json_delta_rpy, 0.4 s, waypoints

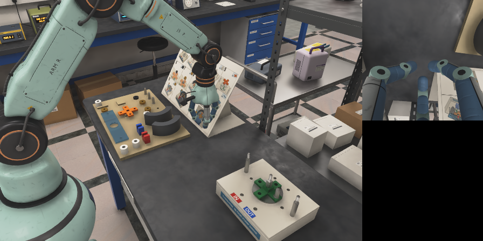R 494 -152 135, 0 0 -100, 64 76 0, 22, tips 0 -19 146, 16 9 147, -16 10 146. Base. Camera -112 -650 691, 58 58 -58, 70 -72 -3

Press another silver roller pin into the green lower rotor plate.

{"arm": {"position": {"x": 33.7, "y": 148.3, "z": -19.6}, "rotation": {"roll": -0.2, "pitch": 0.1, "yaw": -4.3}, "thumb": {"thumb_x": 0.0, "thumb_y": 0.5, "thumb_z": -0.2}, "index": {"index_x": 0.0, "index_y": -0.1, "index_z": 0.0}, "middle": {"middle_x": -0.2, "middle_y": 0.0, "middle_z": 0.0}}, "base": {"forward": -0.2, "left": -0.1, "turn_left": 0.0}}
